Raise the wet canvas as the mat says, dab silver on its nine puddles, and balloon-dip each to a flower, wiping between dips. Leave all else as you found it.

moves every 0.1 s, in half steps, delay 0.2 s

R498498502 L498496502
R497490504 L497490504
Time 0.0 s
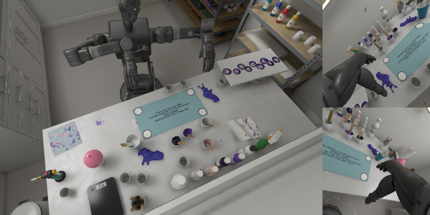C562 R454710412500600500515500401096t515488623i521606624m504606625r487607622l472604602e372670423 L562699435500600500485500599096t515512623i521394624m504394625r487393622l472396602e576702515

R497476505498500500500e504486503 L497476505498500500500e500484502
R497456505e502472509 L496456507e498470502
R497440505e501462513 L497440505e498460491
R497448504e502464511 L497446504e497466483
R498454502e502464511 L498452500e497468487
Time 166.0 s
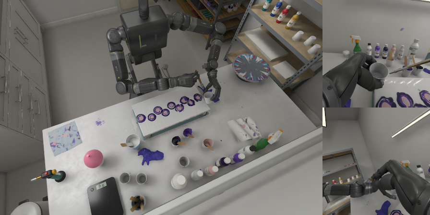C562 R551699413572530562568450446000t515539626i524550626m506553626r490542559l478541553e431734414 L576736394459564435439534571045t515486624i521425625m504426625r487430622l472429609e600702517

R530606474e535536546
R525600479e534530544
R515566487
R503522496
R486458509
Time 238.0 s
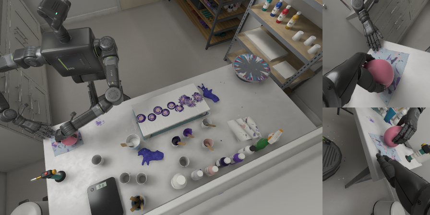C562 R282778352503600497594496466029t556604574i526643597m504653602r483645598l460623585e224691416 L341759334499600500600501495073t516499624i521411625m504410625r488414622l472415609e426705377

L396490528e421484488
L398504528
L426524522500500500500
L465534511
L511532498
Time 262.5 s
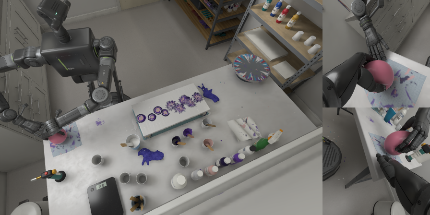C562 R282779352503600497594496466029t556604574i526643597m504654601r483645598l460623585e224691416 L320759338500600500600500495073t516499625i521412626m504411625r488414622l472415609e408704376

L584510477
Rm500487513 L597504475
L597492475
L590476478t499494500e563482503
L573446482
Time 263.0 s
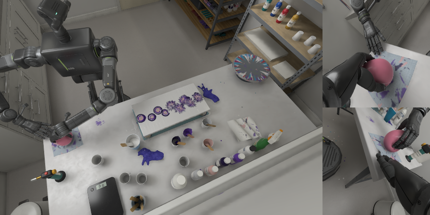C562 R282778352503600497594496466029t556604574i526643597m504654601r483645598l460623585e224691416 L334761334499600500600501495072t516498625i521411625m504411625r488414622l472415609e418706376

L561418490500496498500
L566402505500486500500
L590404519500476500500
L623422529500466500500e634452542
L641440537500458500500e642456562
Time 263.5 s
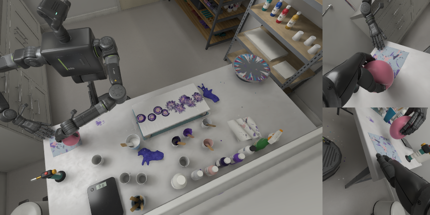C562 R282778352503600497594496466029t556604574i526643597m505654602r483645598l460623585e224691416 L354744332500600500600500503072t516499624i521412626m504411625r488414622l472415609e439697378

L655462542500454500500e646466583
L658476547502454500500e637480600
Rm499487512 L662486546502454500500e624484611
L660486545502454500500e610484623
L663488544502454500500e597484632
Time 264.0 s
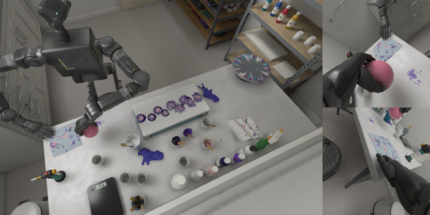C562 R282778352503600497594496466029t556604574i526643597m505653602r483645598l460623585e224691416 L386735341500600499594501535072t516499624i521412626m504411625r488414622l472415609e466691393

L662488546502456498500e582484637
L663488544502456498500e566482636
L663486544500454498500e553484642
L659488543500454500500e537482636
Rm500488511 L659488543500454500500
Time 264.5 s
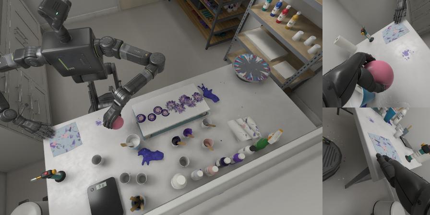C562 R282778352503600497594496466029t556604574i526643597m504653602r483645598l460623585e224691416 L428731353500600499572501570072t516499624i521412626m504411625r488414622l472415609e491686431

L661488543502454500500
L661488543502454498500
L661486543502454498500
Rm500488512 L659486543500456498500
L657484541500456500500
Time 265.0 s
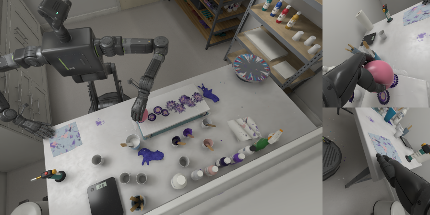C562 R282778353503600497594497466029t556604574i526643597m504653602r483645598l460623585e224692416 L466729364500600500540500592072t516499624i521412626m504411625r488414622l472415609e495682460

Rm501488512 L653484540500456500500
L622486531502464500500
Rm501488512 L587488522500474498500
L547492510500486498500
L518496502
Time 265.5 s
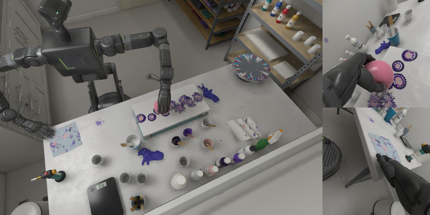C562 R282778353503600497594497466029t556604574i526643597m503653602r483645598l460623585e224692416 L497726372499600499511501599072t516499624i521412626m504411625r488414622l472415609e493680472

Rm502488511
hold
hold
hold
hold
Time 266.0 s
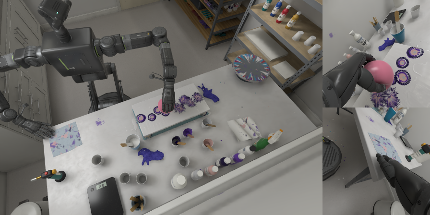C562 R282778353503600497594497466029t556604574i526643597m504653602r483645598l460623585e224691416 L501725373500600499507501600072t516499624i521412626m504411625r488414622l472415609e493679473

Rm501489511 L495498495
hold
hold
Rm502489512
hold
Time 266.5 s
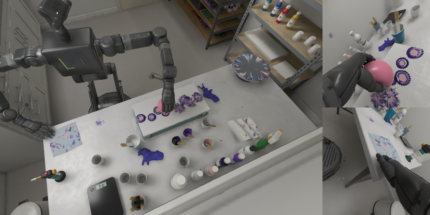C562 R282778353503600497594497466029t556604574i526643597m504653602r483645598l460623585e224691416 L501725373500600499507501600072t516499624i521412626m504411625r488414622l472415609e493679473

hold
Rm501489511 L498512498
Rm501490510 L498528498
Rm501490509 L498550498
Rm501489510 L498562498
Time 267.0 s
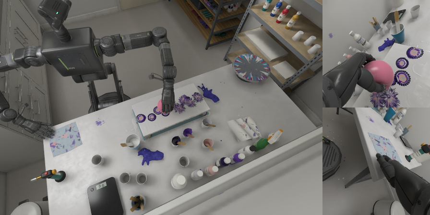C562 R282778353503600497594496465029t556604574i526643597m504653602r483645598l460623585e224691416 L500727373500600499507501600072t516499624i521412626m504411625r488414622l472415609e493679473

L498566498
L498562498
L498546498
L499530496
hold
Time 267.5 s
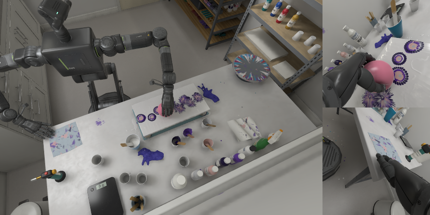C562 R282778353503600497594497465029t556604574i526643597m504653602r483645598l460623585e224691416 L500740373500600499507501600072t516499624i521412626m504411625r488414622l472415609e493680472

L498498498
L500478500
L500460500e501502506
L496440497e501504506
L489430496502502500500
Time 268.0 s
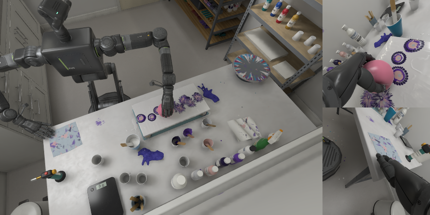C562 R282778353503600497594497465029t556604574i526643597m504654602r483645598l460623585e224692416 L501739373500600499507501600073t516499624i521412626m504411625r488414622l472415609e493680472

L463436490500510500500
L432458484500518500500
L391482475500526500500
L367500471502532500500
Rm502489511 L353510470502534500500
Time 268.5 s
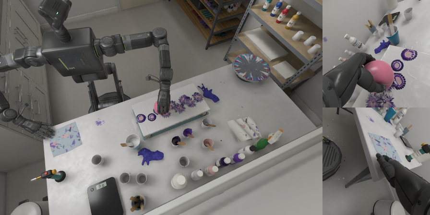C562 R282778353502600497594497465029t556604574i526643597m504653602r483645598l460623585e224691416 L489728371500600499517501599073t516499624i521412626m504411625r488414622l472415609e493680471

L349510469500536500500
L347510469500536500500
L349510469500536500500
Rm502488512 L350510467500536500500e501512404
L353510468500536500500
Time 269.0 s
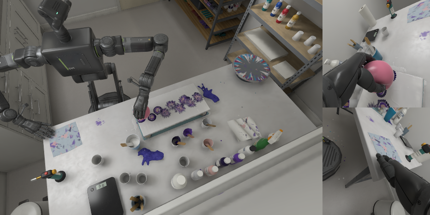C562 R282778353502600497594497465029t556604574i526643597m504654601r483645598l460623585e224691416 L457730365500600500542500591073t516499624i521412626m504411625r488414622l472415609e494682461

L353510470500536500500
L351510471500536502500
Rm501488512 L351510469500536502500
L351510469500536502500e451516369
L351510469500536500500e439512369
